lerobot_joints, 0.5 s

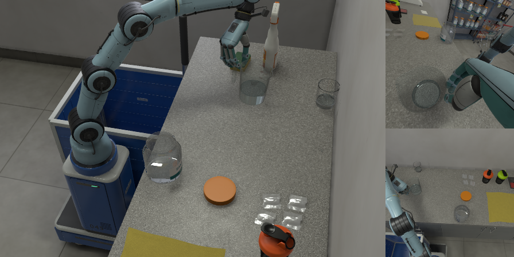R joints -123 22 9 62 156 -113 -16, 3 575 1048, 10 28 -95, 77 -63 -10, 10, tips 13 38 146, 24 68 149, 7 61 150, -14 80 146, -32 61 130. Camera 1440 775 2123, -69 -19 -70, -24 97 -3
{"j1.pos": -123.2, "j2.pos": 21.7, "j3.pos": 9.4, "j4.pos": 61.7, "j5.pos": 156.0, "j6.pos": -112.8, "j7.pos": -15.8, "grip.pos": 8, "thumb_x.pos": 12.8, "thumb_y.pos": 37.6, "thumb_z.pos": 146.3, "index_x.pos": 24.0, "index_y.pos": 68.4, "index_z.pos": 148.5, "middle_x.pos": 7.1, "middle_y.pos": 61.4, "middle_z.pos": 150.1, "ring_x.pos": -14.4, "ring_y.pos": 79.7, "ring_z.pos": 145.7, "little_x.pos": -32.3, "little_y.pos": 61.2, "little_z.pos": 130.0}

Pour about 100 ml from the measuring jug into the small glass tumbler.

{"j1.pos": -123.2, "j2.pos": 21.7, "j3.pos": 9.5, "j4.pos": 61.7, "j5.pos": 156.0, "j6.pos": -112.7, "j7.pos": -16.0, "grip.pos": 10, "thumb_x.pos": 12.5, "thumb_y.pos": 36.6, "thumb_z.pos": 146.3, "index_x.pos": 24.0, "index_y.pos": 69.3, "index_z.pos": 148.5, "middle_x.pos": 7.0, "middle_y.pos": 62.2, "middle_z.pos": 150.0, "ring_x.pos": -14.4, "ring_y.pos": 80.6, "ring_z.pos": 145.6, "little_x.pos": -32.3, "little_y.pos": 62.2, "little_z.pos": 130.0}
